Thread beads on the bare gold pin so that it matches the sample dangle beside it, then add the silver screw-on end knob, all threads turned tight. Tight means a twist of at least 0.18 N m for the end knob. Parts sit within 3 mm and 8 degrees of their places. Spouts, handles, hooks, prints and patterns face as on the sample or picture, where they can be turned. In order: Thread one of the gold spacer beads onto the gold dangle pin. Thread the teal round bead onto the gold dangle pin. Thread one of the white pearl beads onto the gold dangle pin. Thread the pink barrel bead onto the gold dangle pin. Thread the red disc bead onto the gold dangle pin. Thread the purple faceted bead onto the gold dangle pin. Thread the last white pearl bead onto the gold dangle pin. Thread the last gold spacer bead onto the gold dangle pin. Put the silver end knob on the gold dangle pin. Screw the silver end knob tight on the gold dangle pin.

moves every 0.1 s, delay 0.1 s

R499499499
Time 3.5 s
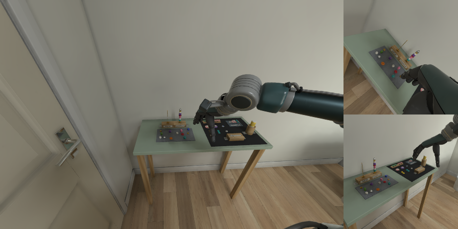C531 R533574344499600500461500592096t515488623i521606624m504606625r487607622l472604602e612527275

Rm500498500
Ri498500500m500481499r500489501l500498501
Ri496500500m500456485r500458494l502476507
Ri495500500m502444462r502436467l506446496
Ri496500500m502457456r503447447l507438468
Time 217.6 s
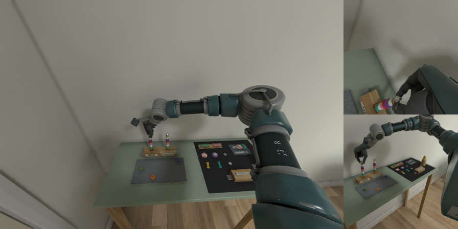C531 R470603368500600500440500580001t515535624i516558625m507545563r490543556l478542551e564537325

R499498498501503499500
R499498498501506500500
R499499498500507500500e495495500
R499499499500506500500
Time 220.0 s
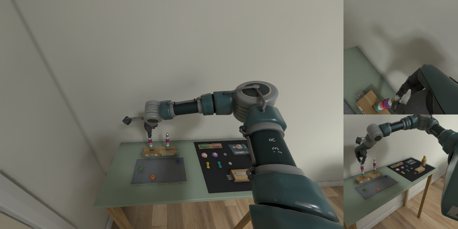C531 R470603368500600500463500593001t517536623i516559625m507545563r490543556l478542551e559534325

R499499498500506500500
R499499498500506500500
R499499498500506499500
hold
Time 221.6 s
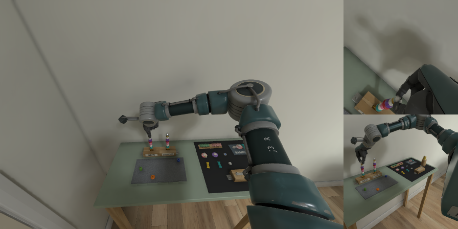C531 R470603368500600500480500598001t514536623i516559625m507545563r490543556l478542551e555533326

R499499498500505499500
R499499498499507500500
R500499499499506500500
R500499499500504500500
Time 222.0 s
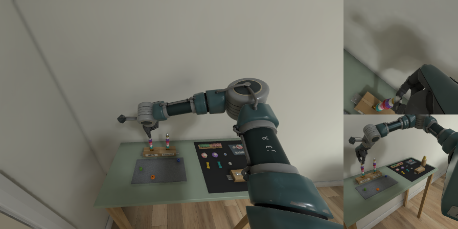C531 R470603368500600500487500599001t513536623i516558625m507545563r490543556l478542551e553532326

Rt513538478
hold
hold
R499499498500503499500
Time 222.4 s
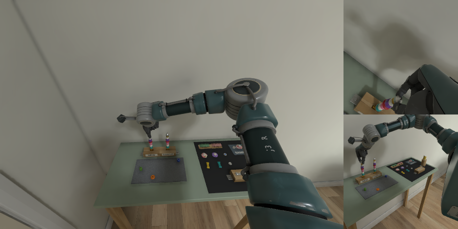C531 R470603368500600500489500599001t513536623i516558625m507545563r490543556l478542551e553532326

R499499498500505499500
R499499498499506500500
R499499498499506500500
R499499498500504500500
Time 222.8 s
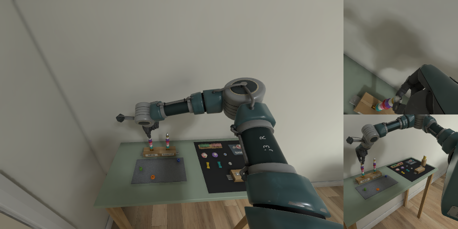C531 R470603368500600500495500600001t514536623i516558625m507545563r490543556l478542551e551532326

hold
hold
R500499499500503500500
R500499499500506500500
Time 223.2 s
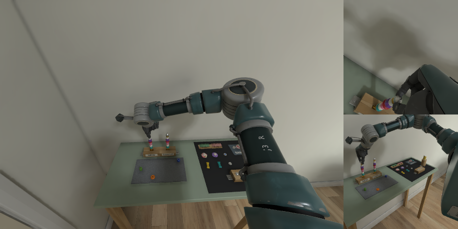C531 R470603368500600500497500600001t514536623i516559625m507545563r490543556l478542551e550532326

R500499498500507500500
R500498498500506500500
hold
R499499499499502500500
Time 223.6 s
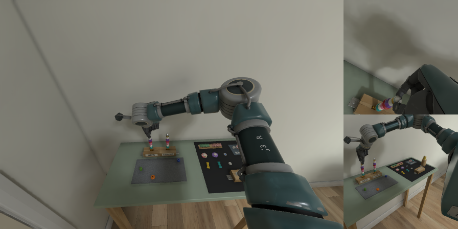C531 R470603368500600500506500600001t514536623i516559625m507545563r490543556l478542551e549532327

hold
hold
R499499498500502499500
R500499498501504499500t513538478
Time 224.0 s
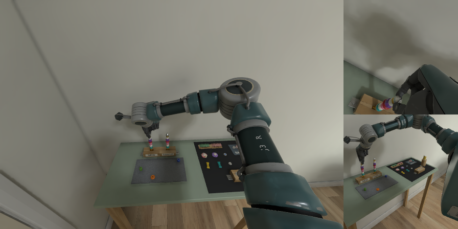C531 R470603368500600500507500600001t514536623i516559625m507545563r490543556l478542551e548532327

R500499498500505500500
R500498498500505500500
hold
R499499499500502500500
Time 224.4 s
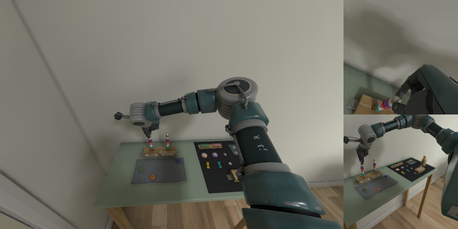C531 R470603368500600500512500599001t515535624i516558625m507545563r490543556l478542551e547532327

hold
hold
R499499498500502500500
R499499498499504500500e495497499
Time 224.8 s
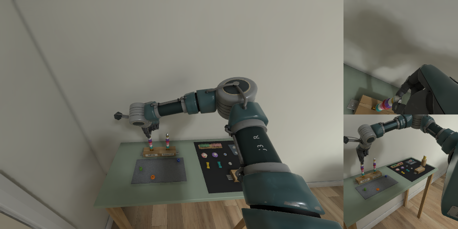C531 R470603368500600500513500599001t515535624i516558625m507545563r490543556l478542551e546532327

R500499498499506500500
R500499499500505500500
R500499499500503500500
hold
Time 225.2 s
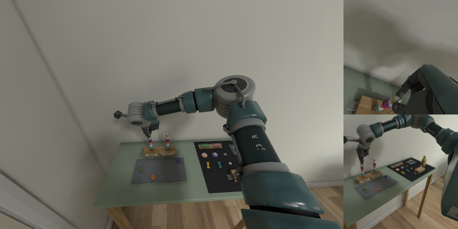C531 R470603368500600500519500598001t515535624i516558625m507545563r490543556l478542551e545531327

hold
R499499498500503500500
R499499498500505500500
R499499498500505500500
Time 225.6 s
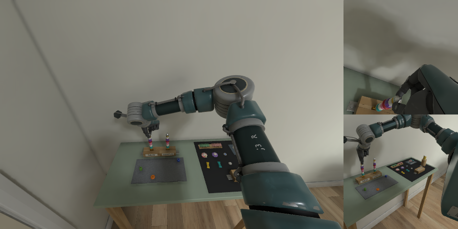C531 R470603368500600500522500598001t515535624i516558625m507545563r490543556l478542551e544531327

R499499498500505500500
hold
hold
R500498499499503500500
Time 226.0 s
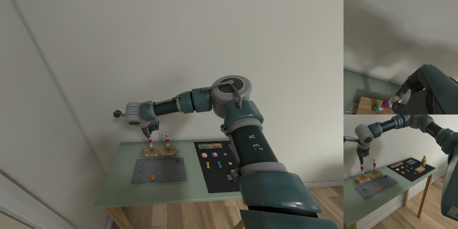C531 R470603368500600500527500596001t515535624i516558625m507545563r490543556l478542551e543531327

R500498499499505499500
R499499499500505499500
R499499498500505500500
hold
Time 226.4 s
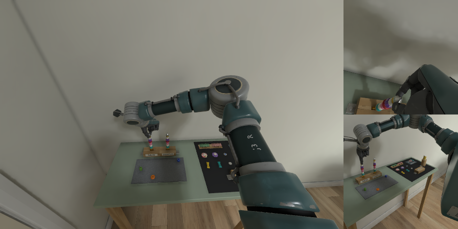C531 R470603368501600500532500595001t515535624i516558625m507545563r490543556l478542551e541531327

hold
R500499499500503500500
R500499498500505500500
R499499498500505500500
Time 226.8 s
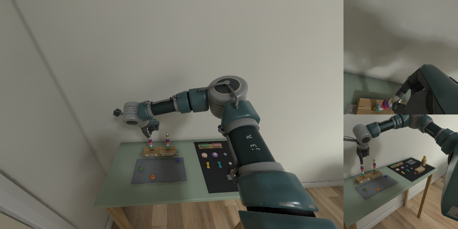C531 R470603368500600500535500594001t515535624i516558625m507545563r490543556l478542551e540531327

R499499498500505500500
hold
hold
R500499499500503500500
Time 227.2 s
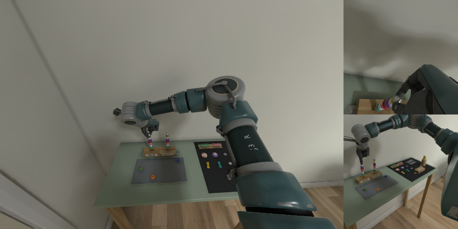C531 R470603368500600500540500592001t515535624i516558625m507545563r490543556l478542551e539531327

R500499499500505500500
R500499499499505500500
R499498498499505500500
hold
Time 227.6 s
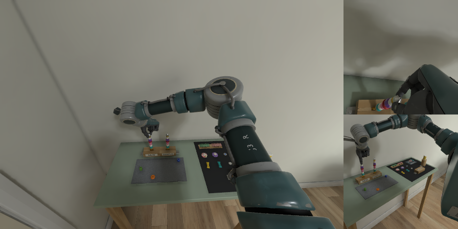C531 R470603368500600500545500590001t516535624i516558625m507545563r490543556l478542551e538532327

hold
hold
R500499499501503500500
R500499499501505500500
R499499498500505500500
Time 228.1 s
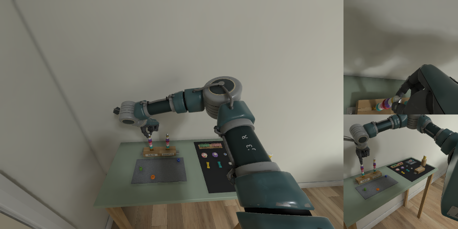C531 R470603368500600500547500588001t516535624i516558625m507545563r490543556l478542551e537532327

R499499498500505500500
hold
hold
R500499499499503500500
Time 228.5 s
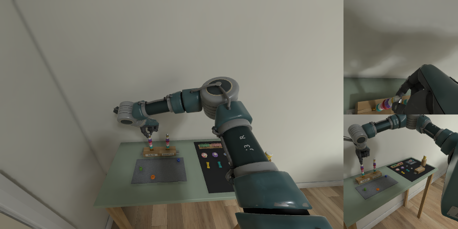C531 R470603368500600501552499585001t516535624i516558625m507545563r490543556l478542551e535532327

R500499499499505501500
R499499499499505501500
R498498499500505500500t501530482i507472481e494498499
Rt497528484i506475484
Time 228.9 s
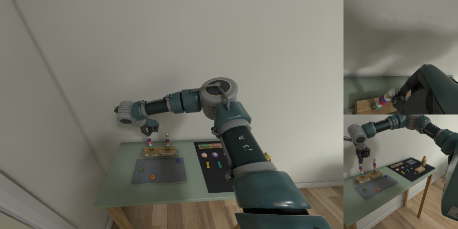C531 R470603368500600499556501583000t525546620i518546620m507545563r490543556l478542551e535533328

Rt490490504i498509505m499499511r500497510l501497509
Ri498508505
Rt490490504i499505504
R499499500t495500501i501497500m500500503
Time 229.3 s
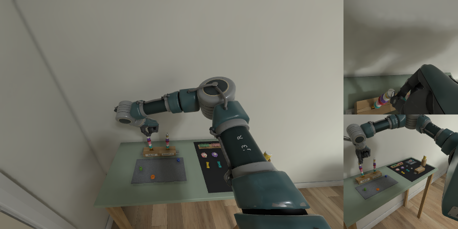C531 R470603368500600499558501581000t521541623i517552625m506543571r490540563l479539557e533532327

Rt501520493i504482491m500500499r500501499l500500499
Rt503533485i506470483m500500497r500500498
R500499497t503524489i505478487l500500498
R501499496t502508496i502493496m500499500l501500500
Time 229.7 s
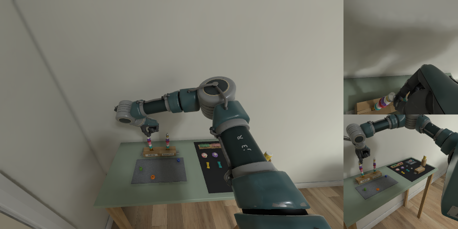C531 R470603368500600499559501581000t515543623i517549624m506544573r490540565l479539559e533532327

R503499496t502494501i500506501m500500503r500500502l500500501
R505499495t501490501i499509502l500500502
R505499495i499508502
R504500495t500495501i499505501
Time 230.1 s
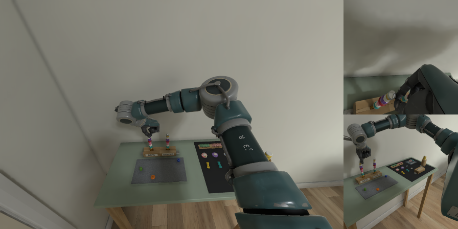C531 R472603367500600500558500581000t514540623i517555625m506543574r490540566l479539559e535531327

R502500497i500501500
hold
Ri500499500
Rt501501500
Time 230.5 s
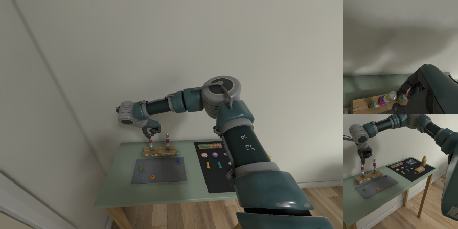C531 R473603366500600500558500581002t514534624i516559626m506544574r490540566l479539560e536531327

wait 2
Rt500501501i499499500
hold
R499500499
Rt500501500
hold
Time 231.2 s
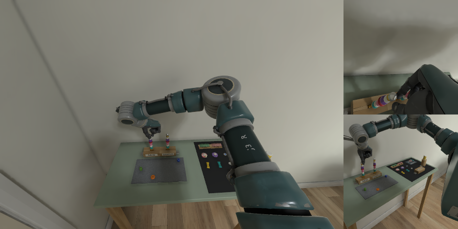C531 R473603366500600499558500581000t515536625i516558626m506544574r490540566l479539560e536531327

Ri500500499
R500498498
R500493498
R499487499t500497500i499504500
R498482499t500491500i499509500
R497482501t500490500i499510500
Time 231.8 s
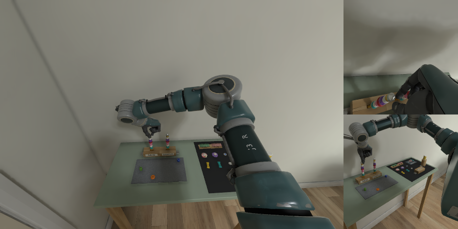C531 R473600366500600499558501581000t515536625i516558625m506544574r490540566l479539560e537530327

R494487504
R492494506
R494498503
hold
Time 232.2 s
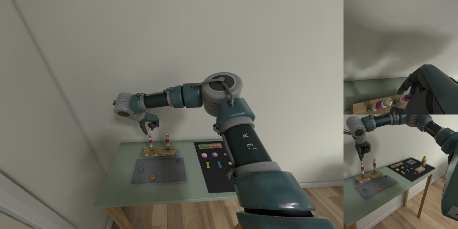C531 R471595368500600499558500581014t515527625i515567625m506544574r490540566l479539560e535529326

hold
hold
hold
hold
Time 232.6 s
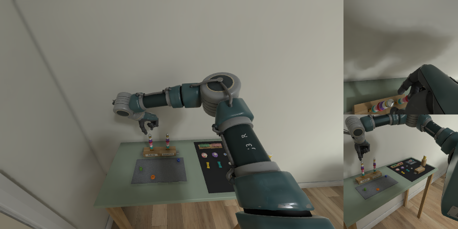C531 R470595368500600499558500581014t515526625i515567625m506544574r490540566l479539560e534529326

hold
R499500499500496500500
R499502499501492500500
R500503499501485500500e512499500
R500505499500478500500
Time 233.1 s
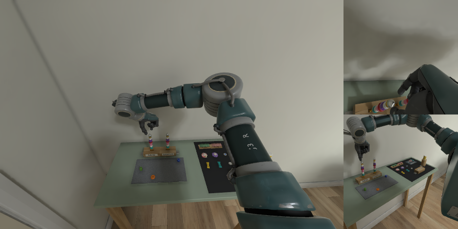C531 R470596368500600500552500586014t515526625i515567625m506544574r490540566l479539560e536529326

R500505499500474500500
R500506498500473500500
R500507498500472500500e525503499
R500507499500472500500
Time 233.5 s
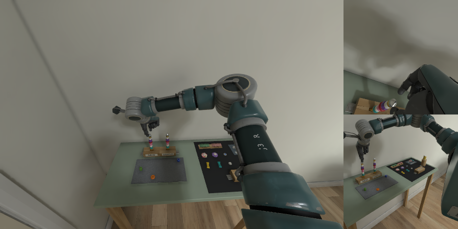C531 R470598368500600500517500599014t515526625i515567625m506544574r490540566l479539560e545530326

R499506499500472500500
R499506499500473501500
R500506499500474501500
R500506499500475500500
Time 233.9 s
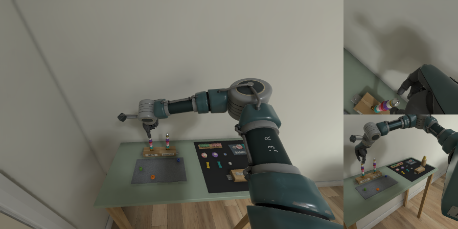C531 R470601369500600500477500597014t515526625i515567625m506544574r490540566l479539560e555533326

R500504499500481500500e513504498
R499502499500488500500e507503499
R499500499
R500500499500498500500
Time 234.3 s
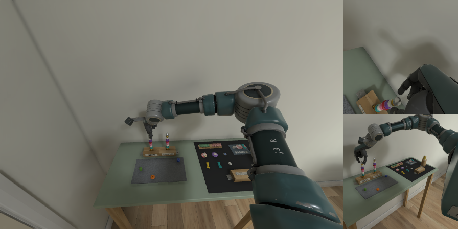C531 R470603369500600500454500589014t515526625i515567625m506544574r490540566l479539560e560535325

hold
hold
R500500497500501501500
R500500496500502501500
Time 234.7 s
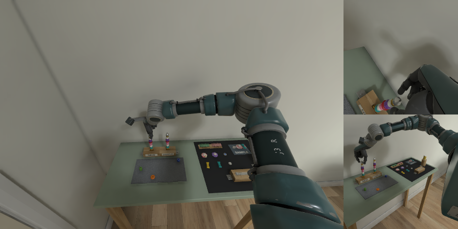C531 R470603369500600500453500588014t515526625i515567625m506544574r490540566l479539560e561535325

hold
hold
hold
Rt500507500i500496500
hold
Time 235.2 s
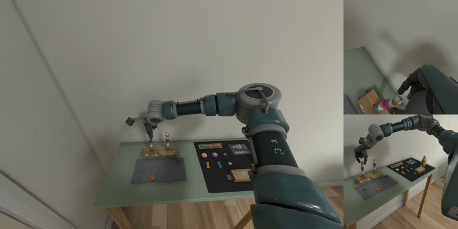C531 R470603368499600500454500589014t515526625i515567625m506544574r490540566l479539560e561536325

Ri500496500
Rt500505500i500496500
Rt500505500i500496500
Rt500505500i500496500
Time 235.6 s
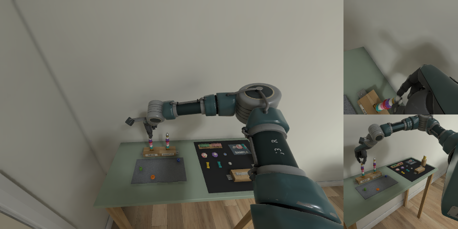C531 R470603368499600500454500589004t515534625i515563625m506544574r490540566l479539560e561536325

Rt501507498i501494498
Rt503522490i504478491m500500497r500500497l500500498
Rt505536481i507465481l501500497
Rt505539477i508462478m500500497r500500497
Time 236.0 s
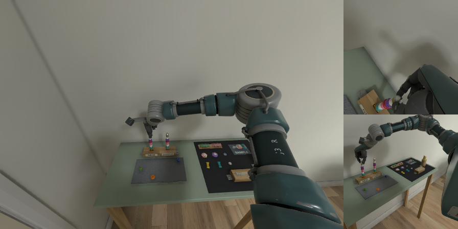C531 R470603368499600500454500589001t515537624i516561625m506544573r490540565l479539559e561536325

R500499498m500500497r500500497l501501497
Ri508462478m500500497r500500497
Rt506537479m500500497r500500497l500500498
Rm500500497r500500497l500500498
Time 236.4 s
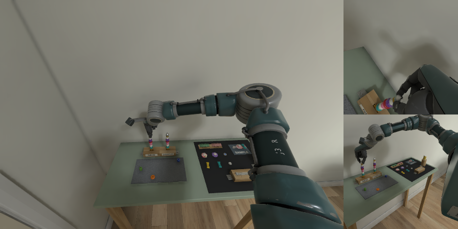C531 R471603368499600500454500589000t515538623i516561625m506544569r490540561l479540555e561536325

hold
Rm500500497r500501497l500501498
hold
R500499499500502499500m500500497l500501498
R499499499500505499500
R499499498500509499500m500501498r499501499
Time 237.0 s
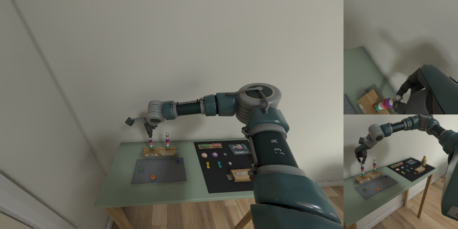C531 R471603368500600500456500590000t515538624i516561625m506544565r490541557l479541552e561536325

R499499498500513499500
R499499498500514499500
R499499498500512500500m500500499r500501499l500501499
R499499498500508500500e494495500
